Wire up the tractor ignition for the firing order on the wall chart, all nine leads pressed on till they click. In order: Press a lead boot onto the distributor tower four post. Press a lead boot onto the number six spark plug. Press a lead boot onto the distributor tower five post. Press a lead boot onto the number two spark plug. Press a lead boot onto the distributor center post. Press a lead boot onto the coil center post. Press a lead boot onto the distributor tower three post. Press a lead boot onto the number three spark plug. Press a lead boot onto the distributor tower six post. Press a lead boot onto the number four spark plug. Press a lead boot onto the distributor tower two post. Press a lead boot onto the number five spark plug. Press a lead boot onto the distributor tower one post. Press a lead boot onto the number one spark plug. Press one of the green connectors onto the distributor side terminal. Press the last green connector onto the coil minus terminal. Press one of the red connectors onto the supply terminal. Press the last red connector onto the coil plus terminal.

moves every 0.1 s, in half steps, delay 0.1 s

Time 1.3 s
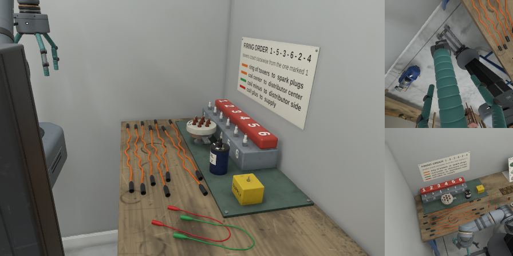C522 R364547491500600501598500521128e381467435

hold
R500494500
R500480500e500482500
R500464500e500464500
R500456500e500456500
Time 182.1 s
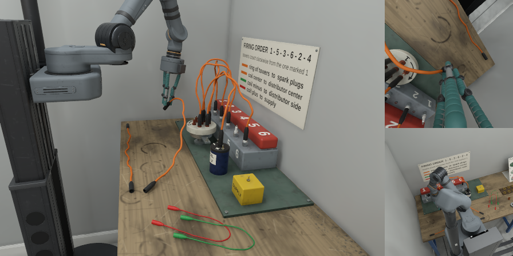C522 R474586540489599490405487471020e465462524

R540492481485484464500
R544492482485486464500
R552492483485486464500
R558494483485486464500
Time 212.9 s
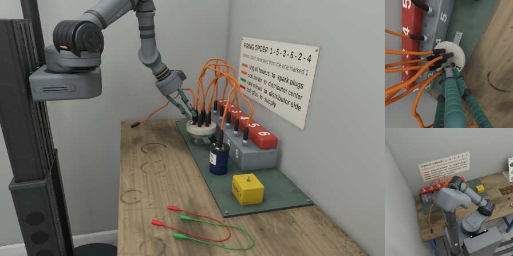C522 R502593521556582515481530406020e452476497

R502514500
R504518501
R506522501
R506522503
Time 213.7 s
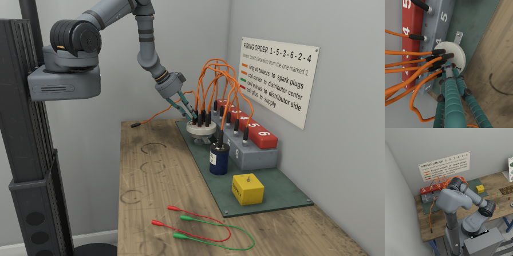C522 R502595521558580515482531407020e453479498

R504532500
R506528499
R506524501
R504520501
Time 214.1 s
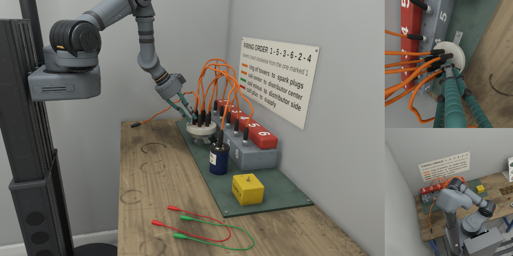C522 R502596521558580515482531407020e453480498

R500516500
R498510500
R496504500
hold
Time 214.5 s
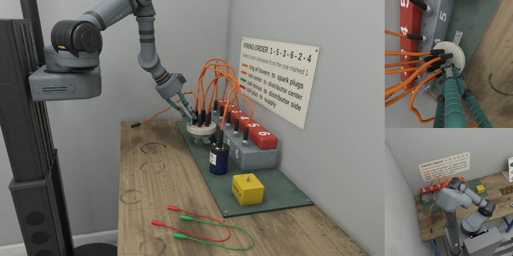C522 R502596521557580515482530406020e453479498

hold
R496504499500500502510
R496504499500500502509
hold
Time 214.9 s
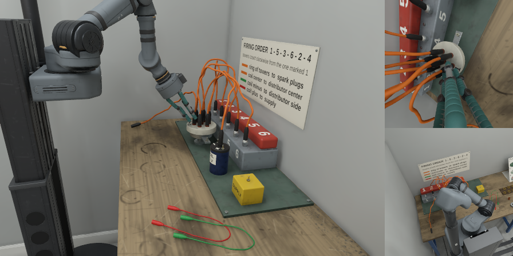C522 R502596521557581515482530406021e453479498

hold
R500496500
R488480497
R469466496500500502500
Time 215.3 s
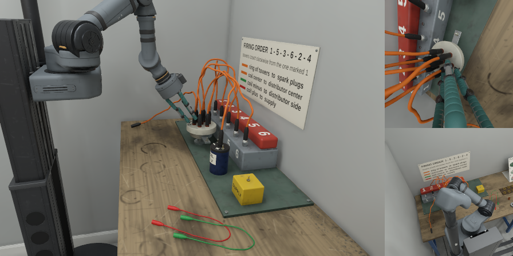C522 R502596521556581515481530406029e453479498

R438464502503502510500
R413470511509506521500
R406480522512508531500
R409490531512506535514
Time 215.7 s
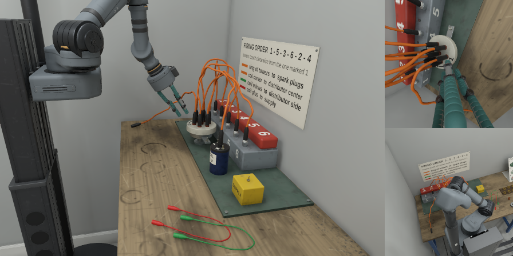C522 R490589522550585517477531408029e446469495

R424494538513504539500
R436494540511504541500
R448492539511504541500
R455492542511502539500
